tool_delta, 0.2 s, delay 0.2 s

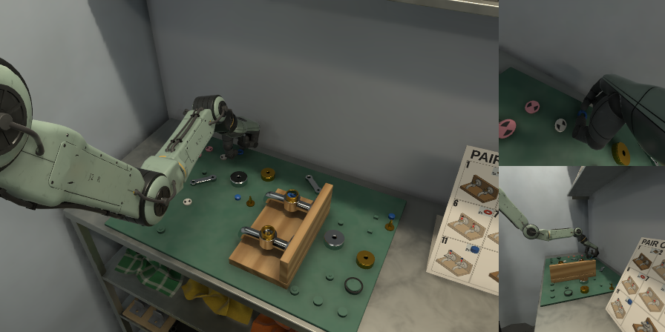R -54 821 984, 0 100 0, 64 0 77, 7, tips 22 37 129, 24 72 131, 8 54 77, -14 50 68. Base. Camera 841, -2 66 75, 100 3 0

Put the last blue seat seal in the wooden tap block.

R500500493500500500493t500506498i500494497m500500500r500500500 B500500500
